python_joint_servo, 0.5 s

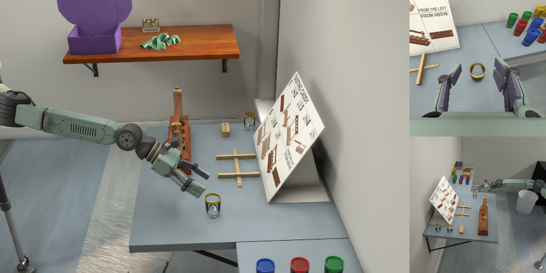R joints 62 99 -110 56 -85 22 17, 973 -439 115, 82 -22 -53, -26 -97 0, 67. Torso joints 616. Base. Camera 970 -1627 942, 1 87 -49, 100 -3 -2
arm.servo_j([1.075, 1.736, -1.922, 0.984, -1.483, 0.376, 0.291])
arm.gripper.move(0.067)
torso.move(0.616)
base.move(0.000, 0.000, 0.000)

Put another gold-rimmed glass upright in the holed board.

arm.servo_j([0.986, 1.618, -1.873, 0.802, -1.429, 0.376, 0.124])
arm.gripper.move(0.059)
